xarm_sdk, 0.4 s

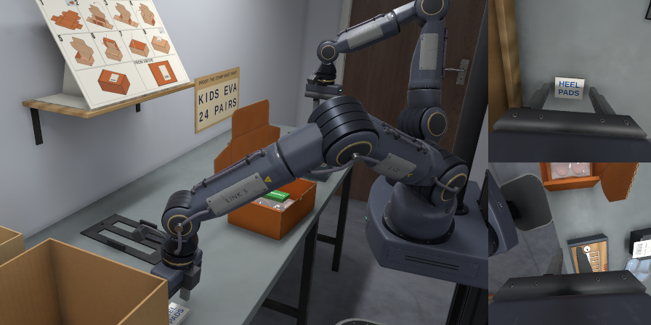R 370 -240 247, 0 0 -100, 97 -23 0, 26. L 521 522 30, 14 -2 -99, -13 -99 0, 78. Base. Camera 183 1115 613, 29 -88 -37, -94 -33 3
right.set_servo_cartesian([370.2, -240.3, 247.4, -179.9, 0.0, 77.0])
right.set_gripper_position(199)
left.set_servo_cartesian([521.4, 522.0, 29.9, -179.9, -8.0, -7.4])
left.set_gripper_position(606)
base.move(0.0, 0.0, 0.0)

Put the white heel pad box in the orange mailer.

right.set_servo_cartesian([370.2, -240.4, 247.4, -179.9, 0.0, 77.0])
left.set_servo_cartesian([521.8, 522.4, 15.6, -179.9, -8.1, -7.4])
base.move(-0.1, -0.1, 0.0)
